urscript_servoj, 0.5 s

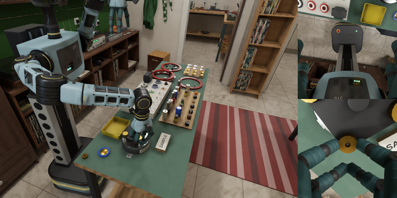R joints 98 39 -111 66 -78 78 157, 585 -293 103, 0 0 -100, 68 73 0, 18, tips 18 -16 130, 19 18 131, -19 5 127, -19 -6 127. L joints 154 -6 -128 47 -18 111 -46, 412 0 510, 0 0 -100, 0 -100 0, 112, tips 19 66 131, 19 -66 131, -19 -66 131, -19 66 131. Torso joints 675. Base. Camera 702 -811 680, -14 82 -56, 98 19 3
servoj([1.7060, 0.6846, -1.9370, 1.1515, -1.3602, 1.3583, 2.7425]) # right
rq_move(215) # right
set_thumb([0.018, -0.016, 0.130]) # right
set_index([0.019, 0.018, 0.131]) # right
set_middle([-0.019, 0.005, 0.127]) # right
set_ring([-0.019, -0.006, 0.127]) # right
servoj([2.6865, -0.1071, -2.2290, 0.8181, -0.3178, 1.9369, -0.8060]) # left
rq_move(0) # left
set_thumb([0.019, 0.066, 0.131]) # left
set_index([0.019, -0.066, 0.131]) # left
set_middle([-0.019, -0.066, 0.131]) # left
set_ring([-0.019, 0.066, 0.131]) # left
set_torso([0.675])
set_base([0.000, 0.000, 0.0000])

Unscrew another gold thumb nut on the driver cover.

servoj([1.6840, 0.6580, -1.8997, 1.1245, -1.3762, 1.3748, 2.2109]) # right
rq_move(245) # right
set_thumb([0.018, -0.012, 0.129]) # right
set_index([0.019, 0.009, 0.127]) # right
set_middle([-0.019, 0.007, 0.128]) # right
set_ring([-0.019, -0.007, 0.128]) # right
servoj([2.6878, -0.1052, -2.2289, 0.8216, -0.3176, 1.9355, -0.8056]) # left
set_base([0.000, 0.000, 0.0002])
